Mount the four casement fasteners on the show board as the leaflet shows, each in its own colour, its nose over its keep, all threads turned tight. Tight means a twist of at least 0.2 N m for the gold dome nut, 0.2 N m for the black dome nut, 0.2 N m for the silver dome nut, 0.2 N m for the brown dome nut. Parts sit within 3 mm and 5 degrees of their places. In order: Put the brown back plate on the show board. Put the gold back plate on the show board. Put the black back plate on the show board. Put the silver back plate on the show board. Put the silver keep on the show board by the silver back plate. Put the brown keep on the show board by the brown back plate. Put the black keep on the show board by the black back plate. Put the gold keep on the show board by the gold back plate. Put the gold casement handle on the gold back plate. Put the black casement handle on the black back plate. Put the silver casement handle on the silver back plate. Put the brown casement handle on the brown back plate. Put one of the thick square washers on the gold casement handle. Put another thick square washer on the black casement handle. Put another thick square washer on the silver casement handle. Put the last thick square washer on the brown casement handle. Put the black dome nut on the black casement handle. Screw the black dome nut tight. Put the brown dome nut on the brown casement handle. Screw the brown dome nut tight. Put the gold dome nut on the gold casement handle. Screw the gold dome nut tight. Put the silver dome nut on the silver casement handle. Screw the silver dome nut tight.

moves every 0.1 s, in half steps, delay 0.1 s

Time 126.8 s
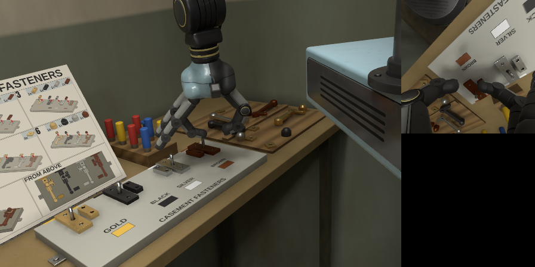C521 R508579457504599510400503508033t500470658i530624657m500527660r470625657e522406400

R569500576506582492500e452540493
R565500580505582490500e446550499
R563502580503582490500e445560511
R563500584502582492500e450564523
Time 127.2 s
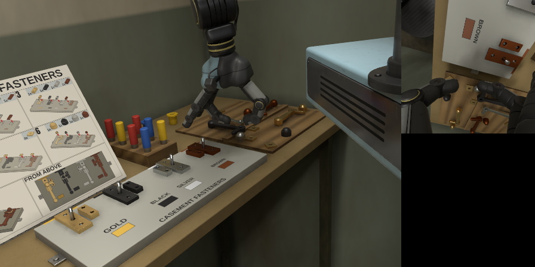C521 R522579473515599507422507562033t500470658i530624657m500527660r470625657e513415402

R563500584500582492500
R561500586500582492500
R561502586498584492500
R563502588498584492500e483580573
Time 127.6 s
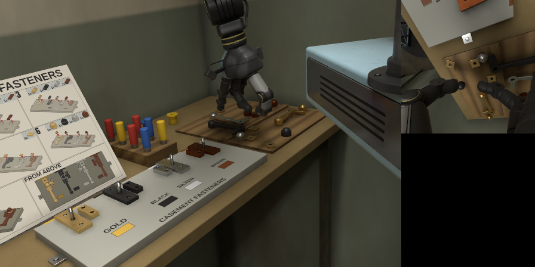C521 R535579490521598496471510595033t500470658i530624657m500527660r470625657e506430412

R563502588496584492500e497582584
R559504582496578494500e511574589
R555504576496570496500e523562586
R546506561498558498500e526550574
